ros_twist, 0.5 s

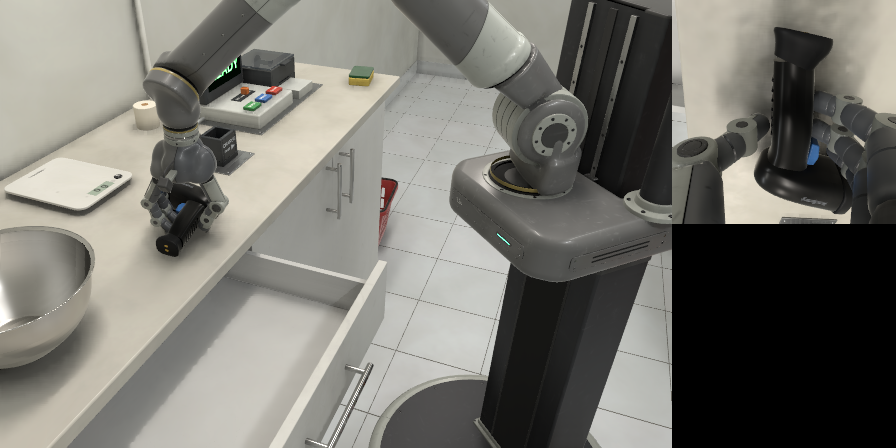R 583 -305 171, 2 -10 -99, 82 -56 7, 38, tips 0 -27 176, 30 32 175, 0 34 176, -30 61 178. Camera 709 707 792, -33 -77 -54, -92 39 0

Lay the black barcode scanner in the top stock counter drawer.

twist: {linear: {x: -0.039, y: 0.122, z: 0.091}, angular: {x: 0.00, y: -0.01, z: -0.10}}
gripper: {position: 0.023}
thumb: {thumb_x: 0.000, thumb_y: 0.000, thumb_z: 0.000}
index: {index_x: 0.000, index_y: 0.000, index_z: 0.000}
middle: {middle_x: 0.000, middle_y: 0.000, middle_z: 0.000}
ring: {ring_x: 0.000, ring_y: 0.000, ring_z: 0.000}
